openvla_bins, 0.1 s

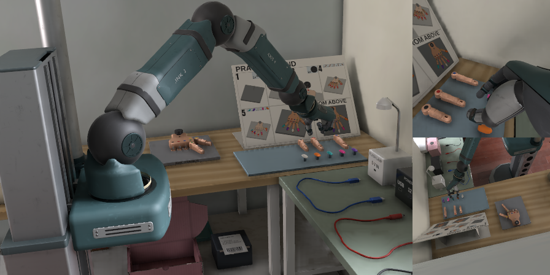R 344 -20 1531, -1 62 78, 99 -11 10, 13, tips 15 28 124, 16 68 126, 6 44 74. Base. Camera 591, -6 -94 -32

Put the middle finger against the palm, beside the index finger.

128 128 128 128 128 128 35 128 128 128 128 128 128 128 128 128 133 128 128
